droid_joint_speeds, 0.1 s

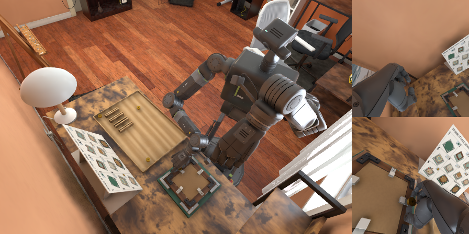R joints 37 27 -60 106 8 -96 81, 456 -126 48, 0 1 -100, 91 -41 0, 10, tips 16 29 107, 18 63 108, 7 45 63, -10 43 56, -22 42 51. L joints 121 -1 -56 33 65 -98 18, 581 34 620, 0 0 -100, -97 25 0, 6, tips 17 -32 106, 18 -62 108, 6 -43 74, -10 -41 66, -22 -39 59. Torso joints 320. Base. Camera 893 35 1145, -53 -27 -81, -56 82 8

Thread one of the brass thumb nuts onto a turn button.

[-0.49, -0.34, 0.68, 0.01, -0.48, -0.04, -0.62, 1.00, 0.000, 0.000, 0.000, 0.000, 0.000, 0.000, 0.000, 0.000, 0.000, 0.000, 0.000, 0.000, 0.000, 0.000, 0.000, 0.02, -0.01, 0.00, -0.04, 0.00, 0.00, -0.02, 0.94, 0.000, 0.000, 0.000, 0.000, 0.000, 0.000, 0.000, 0.000, 0.000, 0.000, 0.000, 0.000, 0.000, 0.000, 0.000, -0.005, 0.000, 0.000, 0.00]
